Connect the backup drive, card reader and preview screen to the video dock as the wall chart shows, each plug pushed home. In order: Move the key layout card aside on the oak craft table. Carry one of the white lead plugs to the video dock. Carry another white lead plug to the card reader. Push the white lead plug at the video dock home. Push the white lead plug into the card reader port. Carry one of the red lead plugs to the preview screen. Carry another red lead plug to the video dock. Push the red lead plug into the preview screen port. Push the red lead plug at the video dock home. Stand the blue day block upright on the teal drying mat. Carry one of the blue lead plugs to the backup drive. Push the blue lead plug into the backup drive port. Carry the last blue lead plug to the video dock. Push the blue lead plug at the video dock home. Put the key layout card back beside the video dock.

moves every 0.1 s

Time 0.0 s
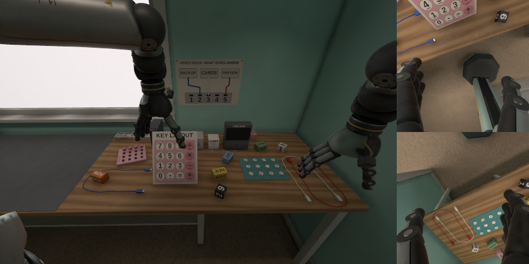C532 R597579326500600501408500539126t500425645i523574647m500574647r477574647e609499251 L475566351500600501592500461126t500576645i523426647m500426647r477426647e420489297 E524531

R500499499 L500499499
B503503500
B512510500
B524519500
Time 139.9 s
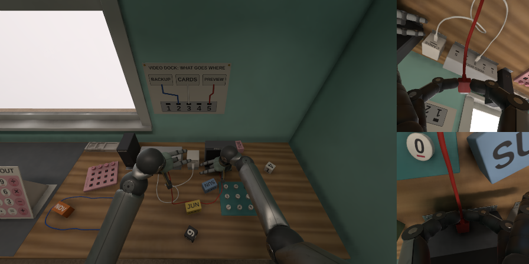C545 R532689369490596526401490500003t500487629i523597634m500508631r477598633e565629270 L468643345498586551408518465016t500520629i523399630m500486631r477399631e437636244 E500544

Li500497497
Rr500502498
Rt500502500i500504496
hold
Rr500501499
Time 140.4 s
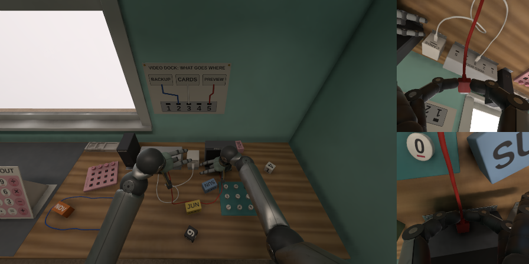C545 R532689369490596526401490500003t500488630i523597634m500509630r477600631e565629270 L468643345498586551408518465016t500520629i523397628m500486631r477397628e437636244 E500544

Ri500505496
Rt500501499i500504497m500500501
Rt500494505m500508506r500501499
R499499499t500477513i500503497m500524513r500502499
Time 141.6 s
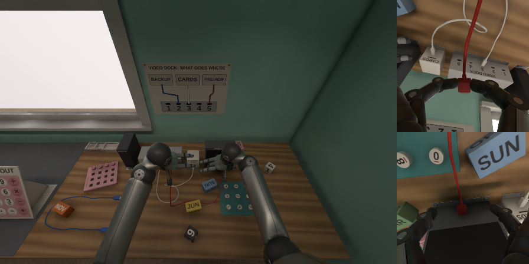C545 R533674364493595530400493500087t500447645i523603629m500552646r477603629e562631264 L471655353498591541401503487016t500520629i523397628m500486631r477397628e443635250 E500544

R506456479507501493500 L504538519491517507500
R508457476508501492500 L501541516491514504500
R513465470506501493500 L500544511492511500500
R518477466504501495500 L500544506493508497500
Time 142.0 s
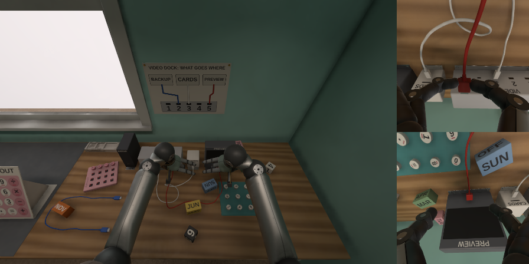C545 R538658352503592540400502501088t500447645i523603629m500552646r477603629e564635254 L471674359501596528400499507016t500520629i523397628m500486631r477397628e448633258 E500544

R524492463501502497500 L500539502495505496500
R528503460498503498500 L500532500497503495500
R528508463497505500500 L499523499498502496500
R524508469497505501500 L500515499499501498500
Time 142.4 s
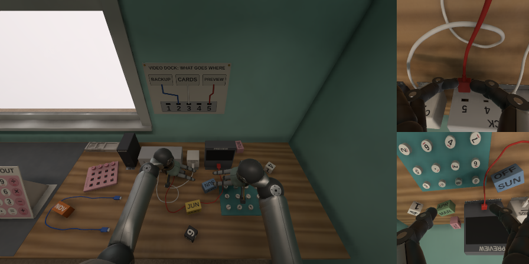C545 R550659337506592538400504506088t500447645i523603629m500552646r477603629e564637238 L472687359508597522401506512016t500520629i523397628m500486631r477397628e450633259 E500544

R518507477497504500500 L500506500
R512505485498504500500
R506502493
hold
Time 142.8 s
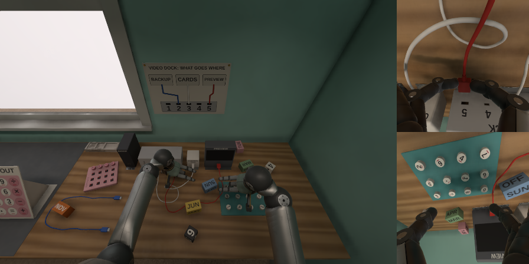C545 R554661331507593535401503510088t500447645i523603629m500552646r477603629e563638231 L472688359508597523401506512016t500520629i523397628m500486631r477397628e449633260 E500544

hold
L500500501
L500500504501499500500
R500499499 L500499508
L501499510502499501500
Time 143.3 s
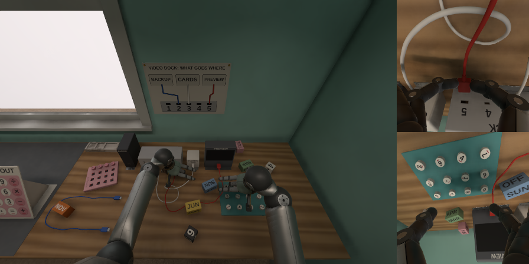C545 R554661331507593535401504510088t500447645i523603629m500552646r477603629e563638231 L472689362508597523401506511016t500520629i523397628m500486631r477397628e449632261 E500544

L501499511
L500499510501499501500
L500499506
L500499503
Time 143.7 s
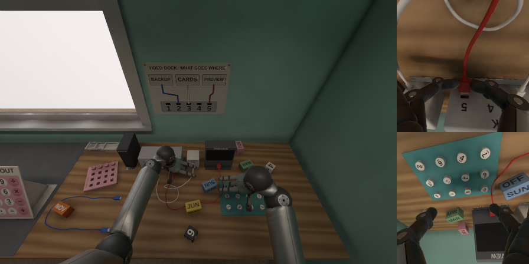C545 R554661331507593535401504510088t500447645i523603629m500552646r477603629e563638231 L472689366506597525401504510016t500520629i523397628m500486631r477397628e447631265 E500544

hold
hold
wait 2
L500499500
L500499502
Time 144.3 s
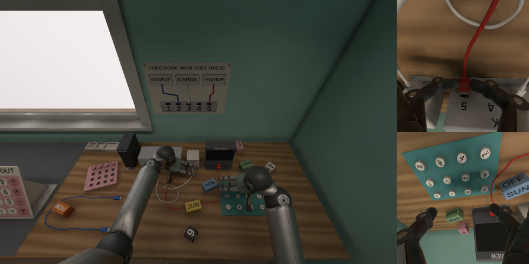C545 R554661331507593535401504510088t500447645i523603629m500552646r477603629e563638231 L472689367506597525401504510016t500520629i523397628m500486631r477397628e447630266 E500544

L500499503
L500499503
L500498503
L501498503
